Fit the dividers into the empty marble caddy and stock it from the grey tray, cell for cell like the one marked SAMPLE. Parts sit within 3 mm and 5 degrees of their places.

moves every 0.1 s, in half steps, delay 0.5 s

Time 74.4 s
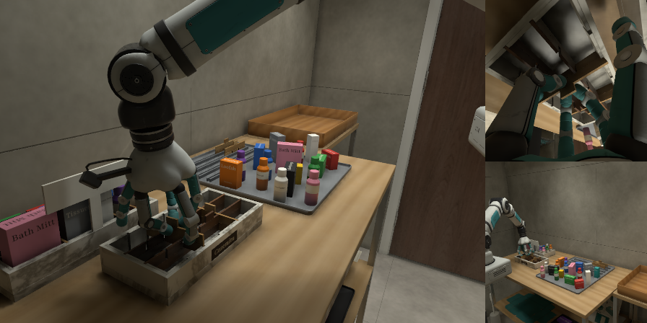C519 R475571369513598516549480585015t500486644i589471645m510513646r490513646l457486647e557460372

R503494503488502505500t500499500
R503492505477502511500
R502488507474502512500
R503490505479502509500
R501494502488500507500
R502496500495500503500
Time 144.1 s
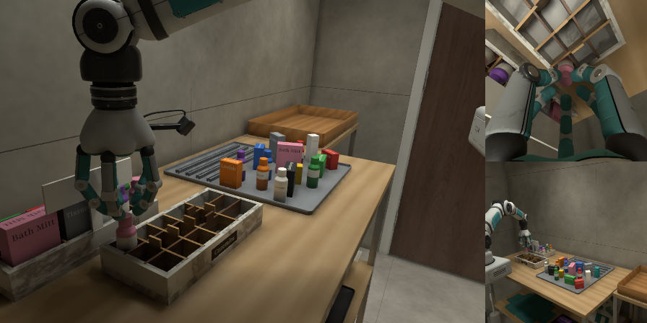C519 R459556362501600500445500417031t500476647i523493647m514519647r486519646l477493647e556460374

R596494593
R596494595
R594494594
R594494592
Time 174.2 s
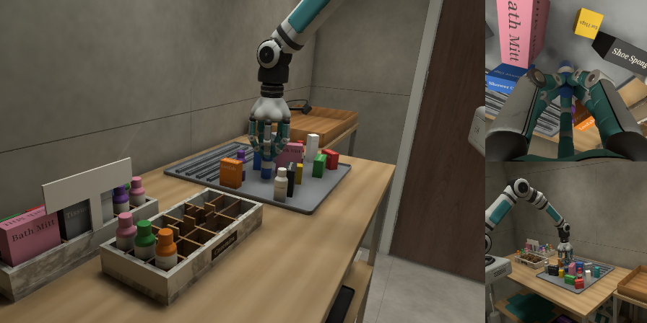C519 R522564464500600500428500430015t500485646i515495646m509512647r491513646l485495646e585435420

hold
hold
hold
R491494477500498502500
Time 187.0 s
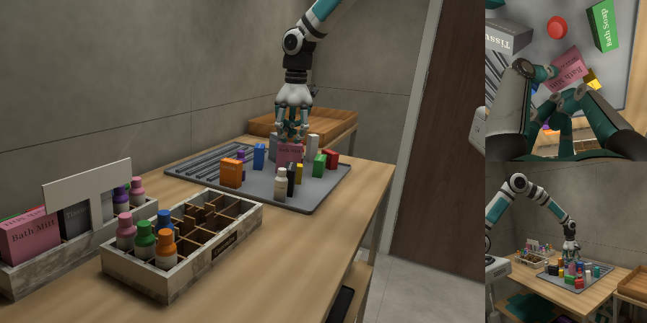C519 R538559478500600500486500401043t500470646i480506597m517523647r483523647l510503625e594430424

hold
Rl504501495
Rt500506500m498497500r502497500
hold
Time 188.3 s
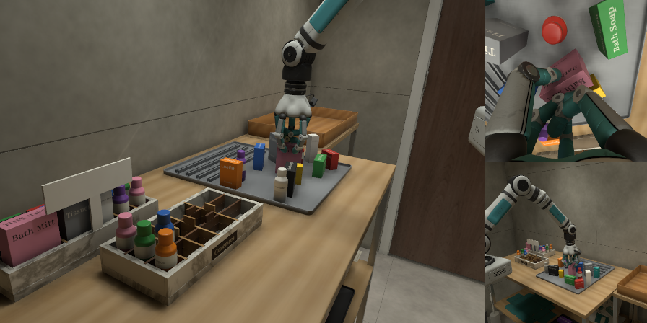C519 R538566478500600500486500401032t500475646i480507593m514519647r486519647l514505620e592433426

Rt500506497r503497499
Rt500506497m496496498r503495498
R500498500t500505497m496495497r504494497
R500486500m498495497
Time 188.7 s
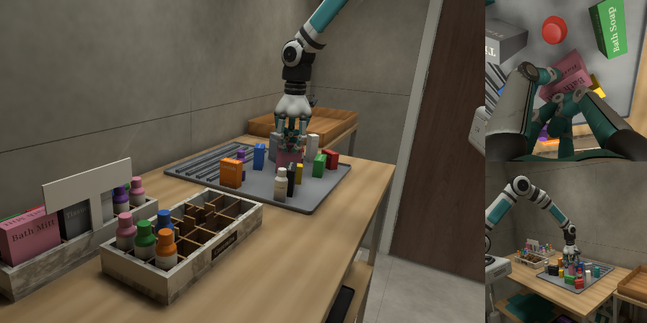C519 R538566478500600500486500401028t500475647i480507593m512516648r488517648l514505620e592433426

R502472500r503494497
R502456499
R502446499
R502462499
R502484500500498500500
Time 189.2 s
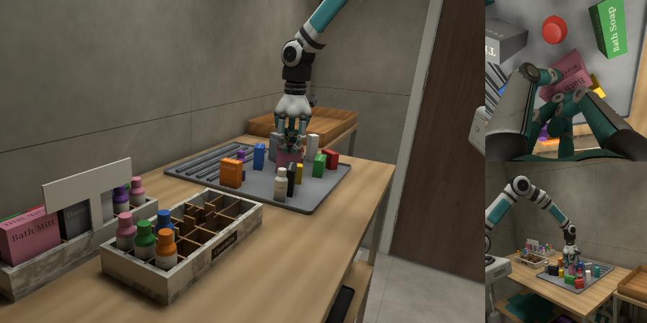C519 R538565478500600500486500401026t500476646i480507593m511516648r489516648l514505620e592433426

hold
hold
R498474493500504500500
R490450483500510500500
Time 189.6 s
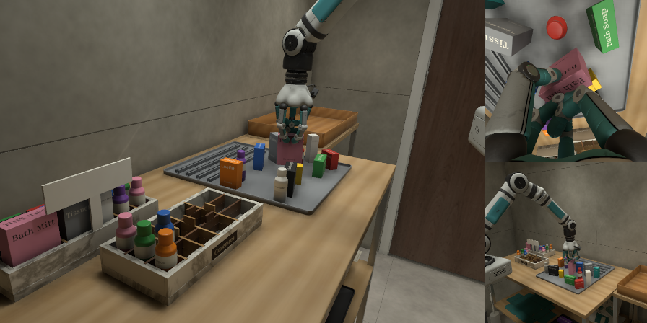C519 R538556478500600500486500401025t500476646i480507593m511515647r489515647l514505620e595429423

R472442458500530500500
R451450432500550500500
R437468414500564500500
R431486408500572500500
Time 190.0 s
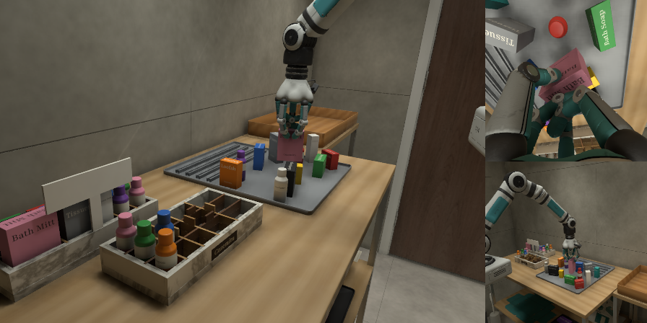C519 R538555478500600500486500401025t500476646i480507593m511515647r489515647l514505620e596428422

R431494406498578501500
R431496408498580501500
R434496409500580500500
R434498409500580500500
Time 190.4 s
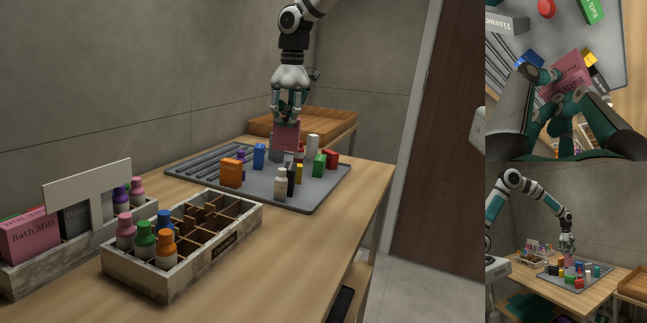C519 R530544467500600500460500408025t500476646i480507593m511515647r489515647l514505620e596424414

R433496408500580502500
R431496408498582501500
R431496408498580501500
R433496408500574502500
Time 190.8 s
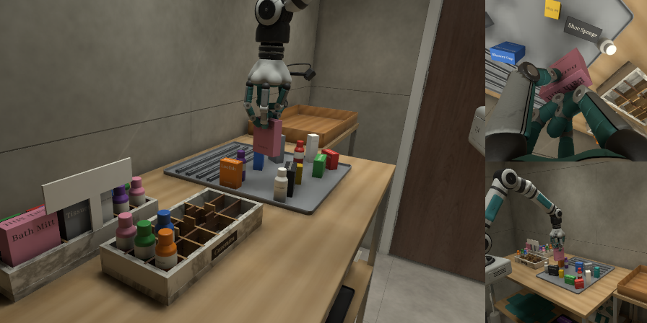C519 R514543446500600500416500446025t500476646i480507593m511515647r489515647l514505620e589425406

R439500416500564502500
R451510432498550501500
R465520452498534501500
R480526474500520502500
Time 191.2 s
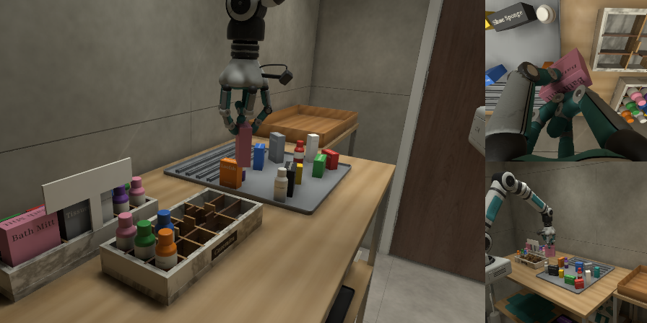C519 R499542426500600500400500504025t500476646i480507593m511515647r489515647l514505620e582429399

R492524490500508502500
hold
R504500501
hold
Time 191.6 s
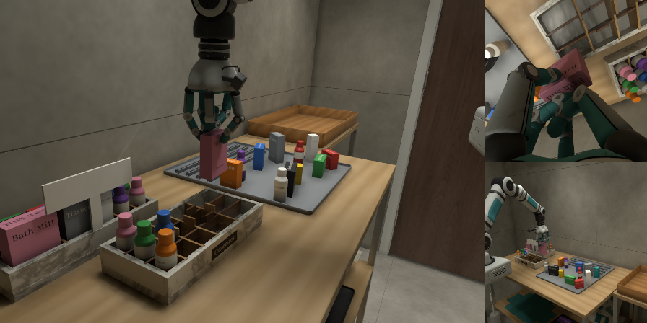C519 R486544409500600500411500546025t500476646i480507593m511515647r489515647l514505620e574434393

hold
hold
hold
R503498503
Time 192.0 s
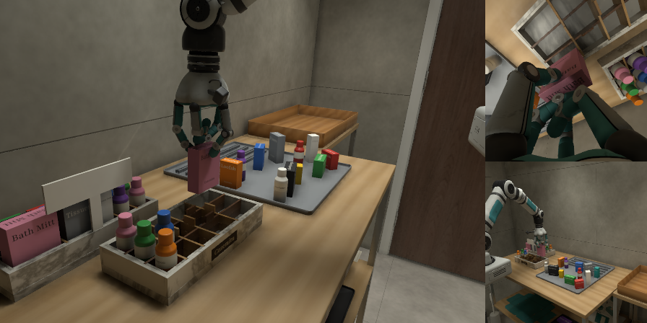C519 R484548406500600500414500551025t500476646i480507593m511515647r489515647l514505620e572436393

hold
R503498503
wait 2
R502516500502502499500
R502536500505502497500
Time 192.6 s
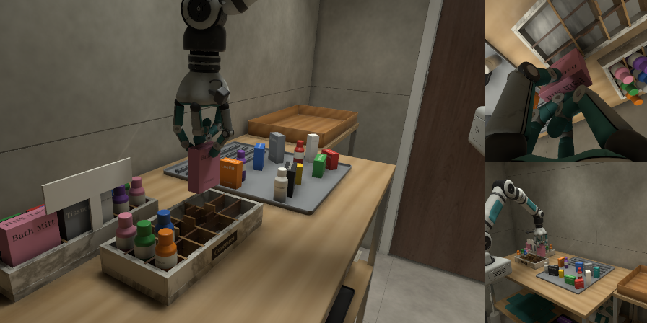C519 R484548407500600500414500551025t500476646i480507593m511515647r489515647l514505620e573436393

R502552500
R503556503502502499500
R503546503
R502530500
R502514500
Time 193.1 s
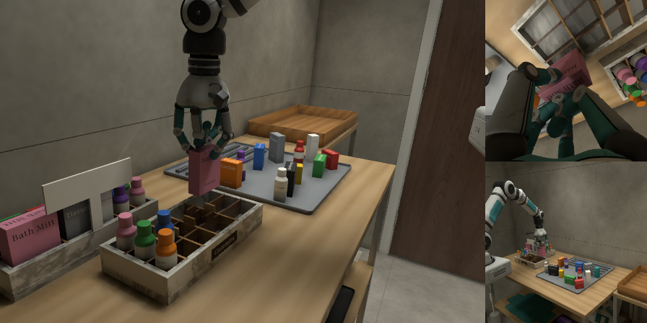C519 R484552407501600502414500552025t500476646i480507593m511515647r489515647l514505620e571438393

hold
hold
R504500501
hold
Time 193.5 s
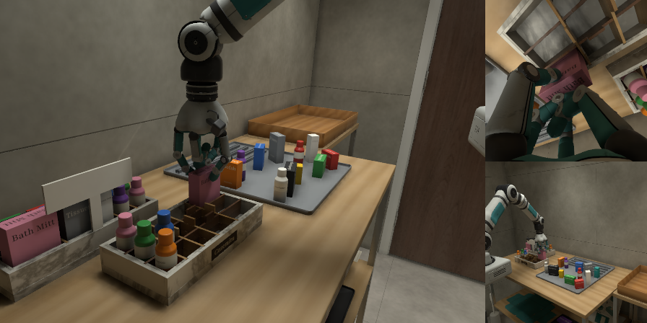C519 R484563407502600503415500552025t500476646i480507593m511515647r489515647l514505620e567443393

R502498500t500494500m502503500r498503500
Rt500496499
Rt500495499
Rt500496500m502503500r498503500
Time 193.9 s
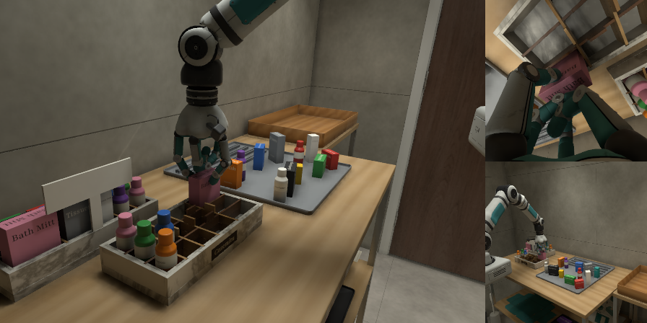C519 R484563407502600503415500552025t500475646i480507593m511515647r489515647l514505620e567443393

Rt500498501m502503500r498503500
Rm502503500r498503500
Rm502503500r498503500
Rm503503500r498503500
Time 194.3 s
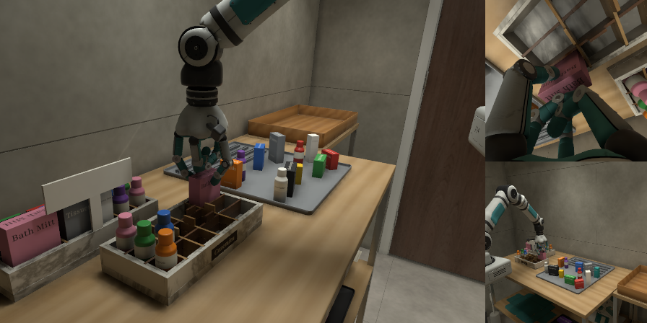C519 R484564407502600503415500552032t500471646i480507593m512518647r488518647l514505620e567443393

hold
hold
R504484501
R504468501
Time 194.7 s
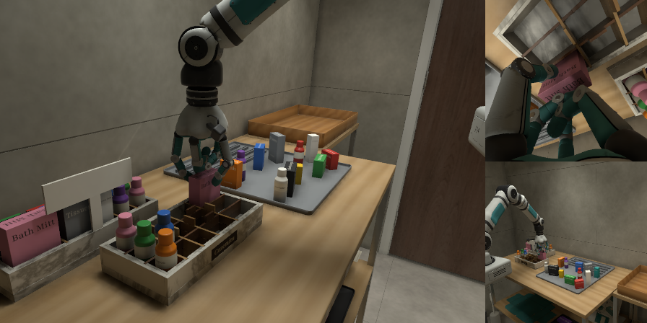C519 R484563407502600503415500552039t500469647i480507593m515521647r485521647l514505620e567443393

R502456500
R505454503500502500500
R522460520500518502500
R542472539497536503500
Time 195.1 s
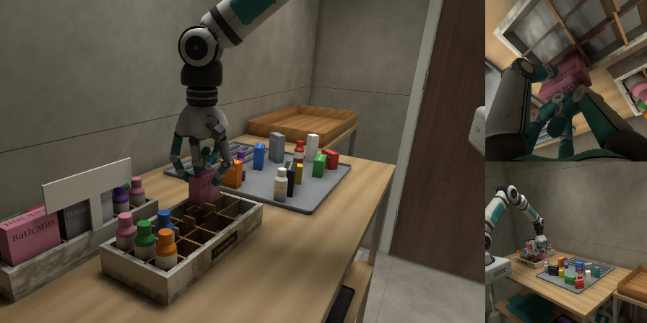C519 R484562407502600503415500552042t500469647i480507593m517523647r484523647l514505620e567442393

R563486559497558505500
R577500571497576505500
R580504574497584505500
R579504572495586505500
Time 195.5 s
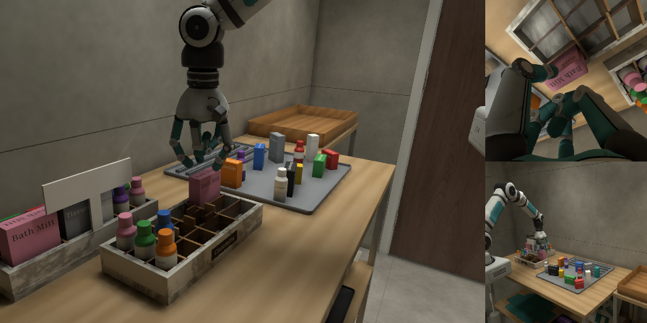C519 R486554408501600503418499557042t500469647i480507593m517523647r484523647l514505620e571437393

R577504569495588505500
R574504566493588504500
R571504563493586504500
R569504563491586504500
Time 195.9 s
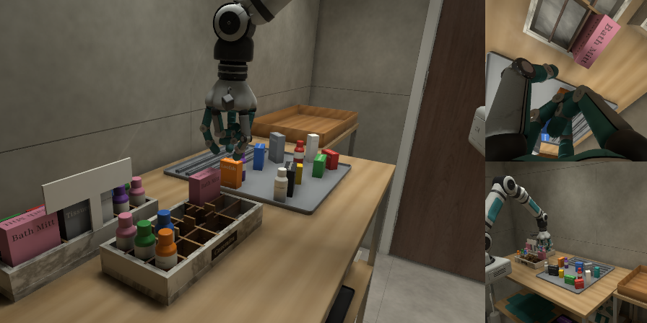C519 R501553423498600500458499591042t500469647i480507593m517523647r484523647l514505620e581429399

R569504563491586504500
R569504563489586503500
R567504560489588501500
R567504560487588501500
